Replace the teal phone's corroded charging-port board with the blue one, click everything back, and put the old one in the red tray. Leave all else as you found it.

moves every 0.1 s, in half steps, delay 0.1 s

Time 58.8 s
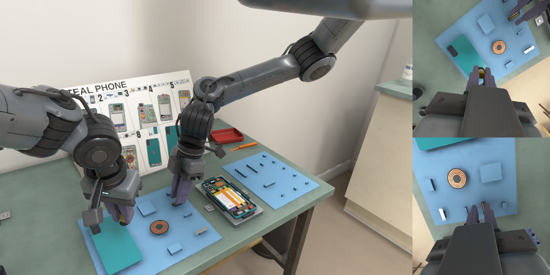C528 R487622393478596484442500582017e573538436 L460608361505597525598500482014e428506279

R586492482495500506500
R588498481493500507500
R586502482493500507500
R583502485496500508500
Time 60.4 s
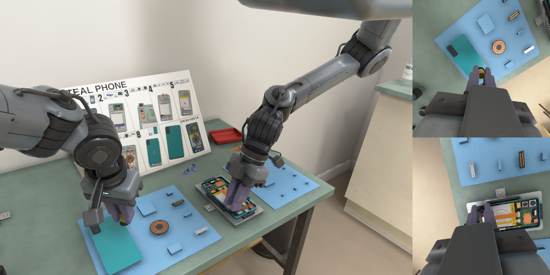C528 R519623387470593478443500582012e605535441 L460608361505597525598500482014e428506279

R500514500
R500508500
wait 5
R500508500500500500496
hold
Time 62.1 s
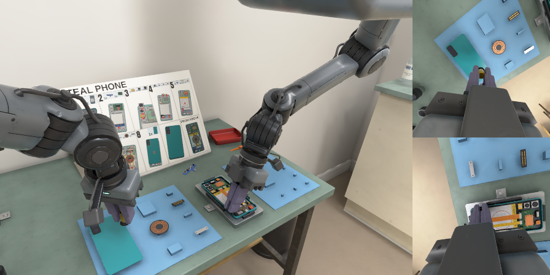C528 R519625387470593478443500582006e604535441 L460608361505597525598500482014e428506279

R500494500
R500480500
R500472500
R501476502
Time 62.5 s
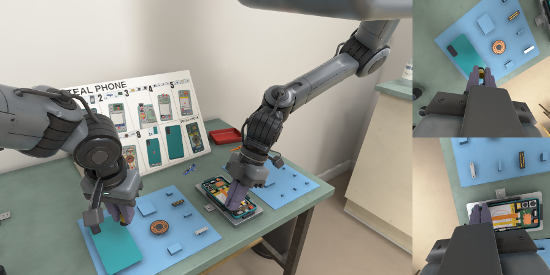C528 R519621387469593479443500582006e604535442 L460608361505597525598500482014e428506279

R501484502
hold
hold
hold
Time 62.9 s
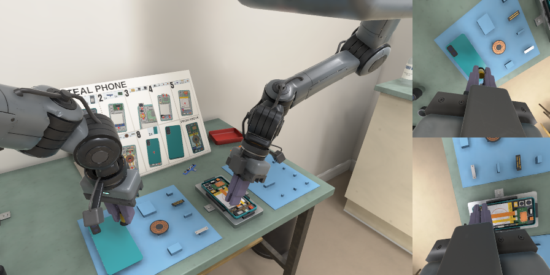C528 R519619387470593479443500582006e605534442 L460608361505597525598500482014e428506279

R515500507498500501500
R532500514497500502500
R558500525496500505500
R575500532496500508500
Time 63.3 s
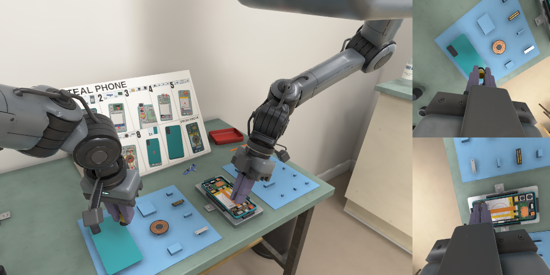C528 R524619389468592477443501582006e608533443 L460608361505597525598500482014e428506279

R582508535495500506500
R572518532496500505500
R545530522
R524540510
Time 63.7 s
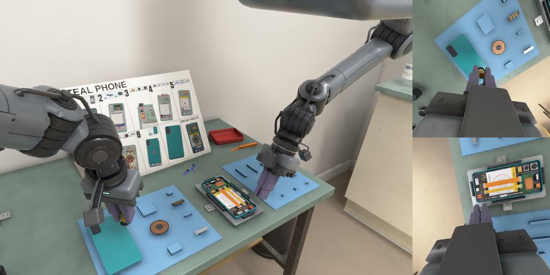C528 R541623397464590475442500582006e626523445 L460608361505597525598500482014e428506279

R510538503
R503528500e489508498
R501518502
R498508501
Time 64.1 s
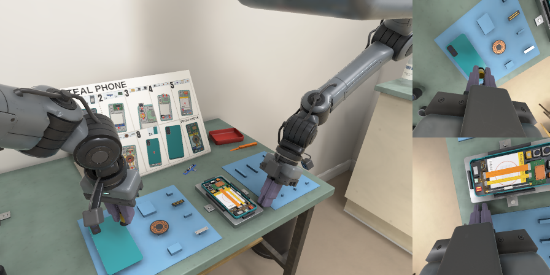C528 R542629397464590475442500582006e625525445 L460608361505597525598500482014e428506279

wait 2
R500502500500500500540
R500502500500500500540
R500504500500500500540
R500504500500500500540
R500504500500500500540
R500504500500500500540
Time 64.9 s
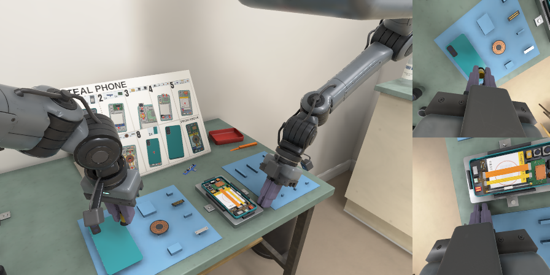C528 R542629397464590475442500582014e625525444 L460608361505597525598500482014e428506279

R499500498500500500540
R498500501500500500540
R498500501500500500540
R500500500500500500540
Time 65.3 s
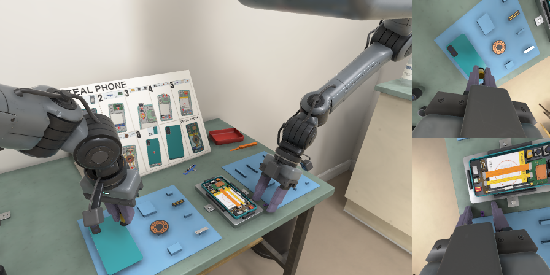C528 R542629397464590474442500582053e624525444 L460608361505597525598500482014e428506279

R500500500500500500540
R500500500500500500527
hold
hold
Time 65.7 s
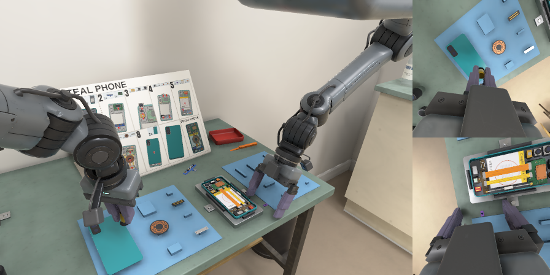C528 R542629397464590474442500582094e624525444 L460608361505597525598500482014e428506279

R500496500
R500488500
R496476501
R485462503
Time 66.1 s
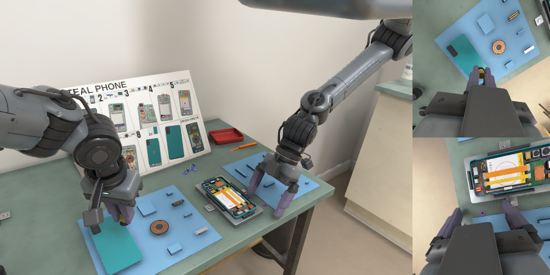C528 R542627397464590474442500582094e625524445 L460608361505597525598500482014e428506279

R467460506502500499500
R445470510504500495500
R430484509503500493500
R422498512504500495500
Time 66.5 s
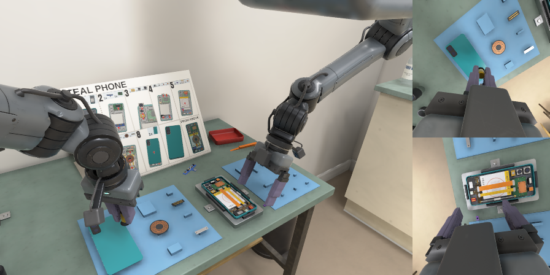C528 R531620399467591476443500582094e618526447 L460608361505597525598500482014e428506279

R434506511504500495500
R455508506502500496500
R475506503502500496500
hold
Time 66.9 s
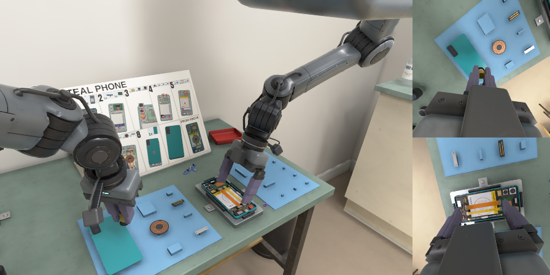C528 R520621401470593478443501582094e607530447 L460608361505597525598500482014e428506279

R498500501
hold
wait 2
R500504500
R500510500
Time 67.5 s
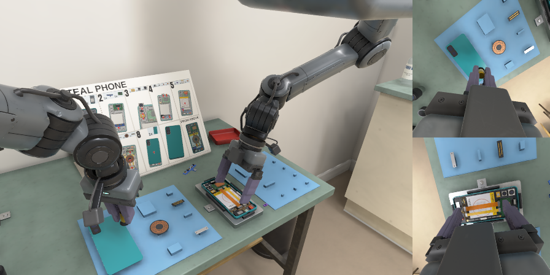C528 R520621401470593478443501582094e607530447 L460608361505597525598500482014e428506279

R499514498500500503500
R500516497
R502512499
R500506500
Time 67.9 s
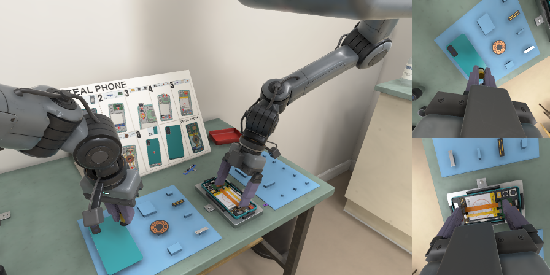C528 R520625400469592478443500582094e607531446 L460608361505597525598500482014e428506279

hold
hold
R500502500
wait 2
R500502500499500498494
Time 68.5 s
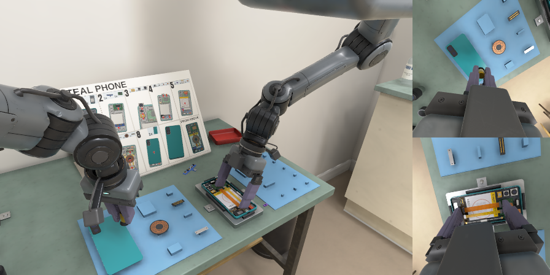C528 R520625401469592478443500582094e607531446 L460608361505597525598500482014e428506279

hold
hold
R500502500500500500500
hold
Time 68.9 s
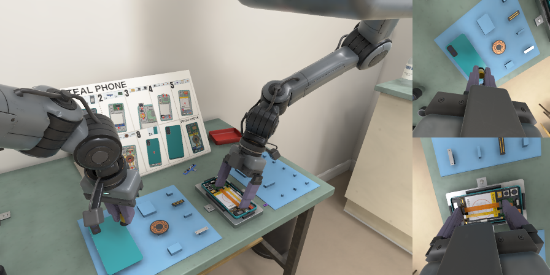C528 R520625401469593478443500582094e607531446 L460608361505597525598500482014e428506279

hold
hold
hold
hold
hold
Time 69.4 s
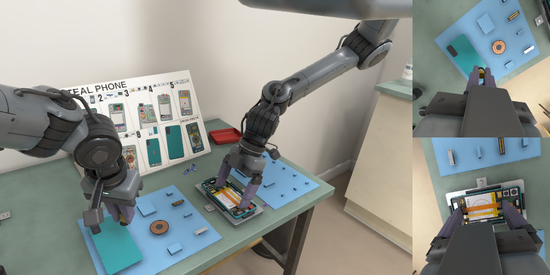C528 R520625401469593478443500582092e607531446 L460608361505597525598500482014e428506279

hold
R500502500500500500496
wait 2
R500500500
R500494500
R500484500e499492508
R500476500e501490512
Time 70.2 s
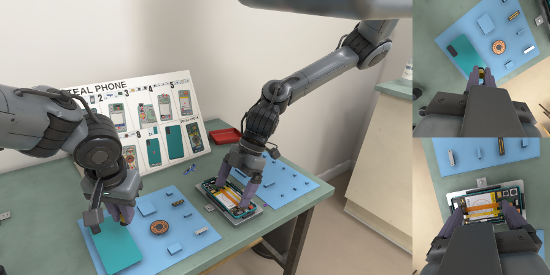C528 R520623401469592478443500582091e607530447 L460608360505597525598500482014e428506279

R500476500
R500482500
R500490500
hold
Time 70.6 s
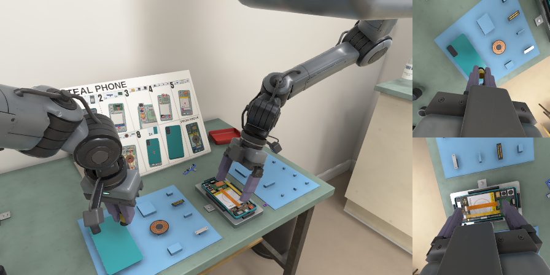C528 R520619401469593478443500582091e607529448 L460608361505597525598500482014e428506279

hold
R480500502500500500509
R456500504
R427498511
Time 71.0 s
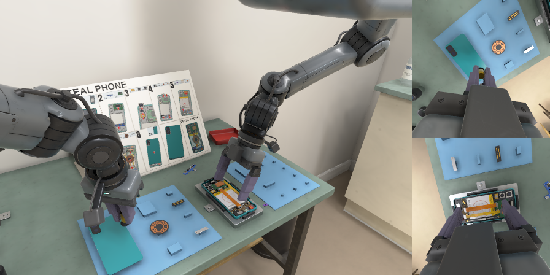C528 R515619401469593478443500582091e603531448 L460608361505597525598500482014e428506279

R406500514
R400504515
R406512514
R433526509
